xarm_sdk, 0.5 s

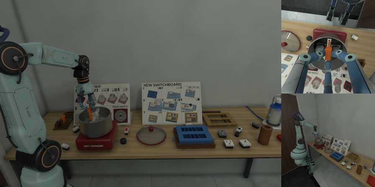R 297 -52 274, 0 -4 -100, 24 97 -3, 22, tips 0 -15 147, 12 9 146, -22 13 147. Base. Camera -480 -523 724, 89 21 -41, 20 -98 -5
arm.set_servo_cartesian([296.7, -52.3, 274.4, -178.0, 0.6, 166.2])
arm.set_gripper_position(130)
arm.move_thumb(0.0, -15.4, 146.9)
arm.move_index(12.4, 9.2, 146.4)
arm.move_middle(-22.3, 13.1, 146.7)
base.move(0.0, 0.0, 0.0)

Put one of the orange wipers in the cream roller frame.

arm.set_servo_cartesian([296.9, -53.2, 243.0, -177.8, 0.6, 166.2])
arm.set_gripper_position(43)
arm.move_thumb(0.0, -10.3, 144.8)
arm.move_index(6.7, 2.2, 142.6)
arm.move_middle(-22.2, 12.8, 147.0)
base.move(-0.1, 0.0, 0.0)
